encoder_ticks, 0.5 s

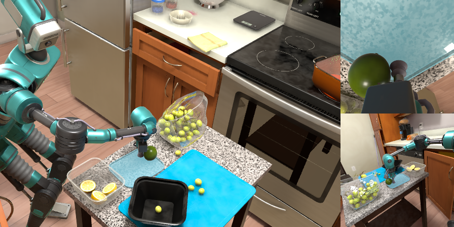R joints 121 34 -101 75 -87 79 -70, 526 -136 776, 0 0 -100, -94 -35 0, 40. Torso joints 320. Camera 697 -1186 1817, -6 79 -61, 99 13 8
3429,2435,897,2897,1055,2944,1253,40,320

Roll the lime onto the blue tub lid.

3428,2432,886,2846,1067,2936,1203,40,321
